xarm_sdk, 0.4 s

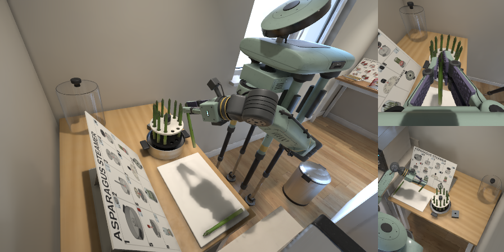R 655 122 1131, 23 -85 -47, -96 -28 4, 10. Base. Camera 925 543 1423, -45 -67 -59, -87 47 12
arm.set_servo_cartesian([654.9, 121.9, 1130.5, 175.4, -62.1, -69.9])
arm.set_gripper_position(71)
base.move(0.0, 0.0, 0.0)

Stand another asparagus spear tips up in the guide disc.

arm.set_servo_cartesian([639.2, 55.5, 1150.5, 163.0, -84.5, -57.6])
arm.set_gripper_position(53)
base.move(0.1, 0.0, 0.0)
